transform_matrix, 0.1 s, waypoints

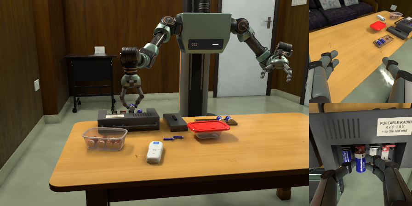R 583 -502 94, 0 1 -100, 3 -100 -1, 18, tips 0 -18 144, 12 18 146, -12 17 146. L 541 237 203, 63 -53 -56, -64 -77 0, 106, tips 0 62 145, 12 -61 147, -12 -61 147. Base. Camera 1843 -576 420, -96 14 -24, 14 99 0
right matrix: 1.000 0.027 0.001 0.583 0.027 -1.000 0.006 -0.502 0.001 -0.006 -1.000 0.094; gripper: 0.018; thumb: 0.000 -0.018 0.144; index: 0.012 0.018 0.146; middle: -0.012 0.017 0.146
left matrix: 0.430 -0.644 0.633 0.541 -0.363 -0.765 -0.532 0.237 0.827 -0.001 -0.562 0.203; gripper: 0.106; thumb: 0.000 0.062 0.145; index: 0.012 -0.061 0.147; middle: -0.012 -0.061 0.147
base: 0.000 0.000 0.000

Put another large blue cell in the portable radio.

right matrix: 1.000 0.026 0.001 0.583 0.026 -1.000 0.005 -0.502 0.001 -0.005 -1.000 0.088; gripper: 0.004; thumb: 0.000 0.005 0.133; index: 0.012 -0.002 0.138; middle: -0.012 -0.002 0.138
left matrix: 0.429 -0.644 0.634 0.541 -0.361 -0.765 -0.533 0.237 0.828 0.000 -0.561 0.203; index: 0.012 -0.061 0.146
base: -0.001 0.001 0.000
